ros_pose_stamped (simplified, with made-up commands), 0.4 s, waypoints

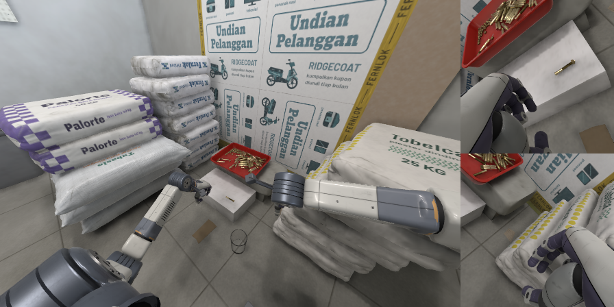R 516 67 385, 0 0 -100, 100 0 0, 25, tips 15 26 124, 24 66 126, 6 66 125, -10 40 66, -22 39 59. L 526 428 214, -1 0 -100, -100 5 1, 17, tips 17 -23 107, 17 -68 108, 6 -44 74, -10 -40 67, -21 -39 60. Base. Head 30 34. Camera 127 44 849, 72 41 -55, 50 -87 0
right_pose: {position: {x: 0.5163, y: 0.0670, z: 0.3851}, orientation: {x: 0.707, y: 0.707, z: 0.000, w: 0.001}}
right_gripper: {position: 0.0254}
right_thumb: {thumb_x: 0.0151, thumb_y: 0.0258, thumb_z: 0.1245}
right_index: {index_x: 0.0239, index_y: 0.0661, index_z: 0.1257}
right_middle: {middle_x: 0.0059, middle_y: 0.0663, middle_z: 0.1255}
right_ring: {ring_x: -0.0096, ring_y: 0.0399, ring_z: 0.0660}
right_little: {little_x: -0.0216, little_y: 0.0386, little_z: 0.0593}
left_pose: {position: {x: 0.5258, y: 0.4283, z: 0.2137}, orientation: {x: 0.689, y: -0.724, z: -0.003, w: 0.001}}
left_gripper: {position: 0.0173}
left_thumb: {thumb_x: 0.0167, thumb_y: -0.0233, thumb_z: 0.1067}
left_index: {index_x: 0.0171, index_y: -0.0677, index_z: 0.1078}
left_middle: {middle_x: 0.0060, middle_y: -0.0435, middle_z: 0.0744}
left_ring: {ring_x: -0.0098, ring_y: -0.0398, ring_z: 0.0666}
left_little: {little_x: -0.0213, little_y: -0.0393, little_z: 0.0595}
base: {forward: 0.0000, left: 0.0000, turn_left: 0.000}
head: {pan: 0.520, tilt: 0.586}

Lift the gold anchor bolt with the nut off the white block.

right_pose: {position: {x: 0.5163, y: 0.0670, z: 0.3848}, orientation: {x: 0.707, y: 0.707, z: 0.000, w: 0.000}}
right_gripper: {position: 0.0233}
right_thumb: {thumb_x: 0.0151, thumb_y: 0.0278, thumb_z: 0.1240}
right_index: {index_x: 0.0239, index_y: 0.0662, index_z: 0.1248}
right_middle: {middle_x: 0.0060, middle_y: 0.0658, middle_z: 0.1255}
right_ring: {ring_x: -0.0095, ring_y: 0.0399, ring_z: 0.0664}
right_little: {little_x: -0.0215, little_y: 0.0386, little_z: 0.0592}
left_pose: {position: {x: 0.6602, y: 0.3625, z: 0.1436}, orientation: {x: 0.681, y: -0.733, z: -0.003, w: -0.001}}
left_gripper: {position: 0.0145}
left_thumb: {thumb_x: 0.0171, thumb_y: -0.0267, thumb_z: 0.1058}
left_index: {index_x: 0.0174, index_y: -0.0671, index_z: 0.1074}
left_middle: {middle_x: 0.0060, middle_y: -0.0436, middle_z: 0.0744}
left_ring: {ring_x: -0.0098, ring_y: -0.0403, ring_z: 0.0657}
left_little: {little_x: -0.0211, little_y: -0.0394, little_z: 0.0595}
base: {forward: -0.0002, left: 0.0001, turn_left: 0.000}
